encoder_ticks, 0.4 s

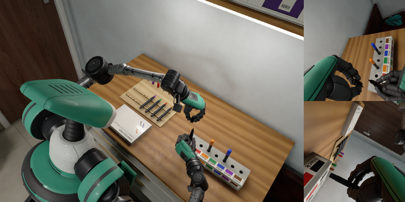R joints 137 113 -120 131 147 -36 -152, 496 -256 126, 94 28 -21, -29 96 1, 8, tips 15 34 124, 24 57 125, 6 57 125, -10 43 56, -22 41 51. L joints 136 -8 -83 66 93 -72 34, 511 -235 245, 0 1 -100, -71 70 0, 8, tips 15 -36 125, 24 -59 125, 6 -58 125, -10 -43 56, -22 -41 51. Torso joints 104. Base. Camera -3 -497 970, 48 46 -75, 71 -71 2
3606,3330,681,3542,3725,1641,320,8,15,34,124,24,57,125,6,57,125,-10,43,56,-22,41,51,3597,1959,1104,2795,3109,1223,2434,8,15,-36,125,24,-59,125,6,-58,125,-10,-43,56,-22,-41,51,104,0,0,2048

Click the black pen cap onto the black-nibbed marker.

3624,3339,643,3537,3749,1645,273,0,17,49,119,22,49,122,6,50,122,-11,43,56,-21,41,51,3607,1944,1084,2785,3134,1240,2441,0,16,-44,122,23,-55,124,6,-55,124,-11,-42,56,-21,-41,52,105,0,0,2048
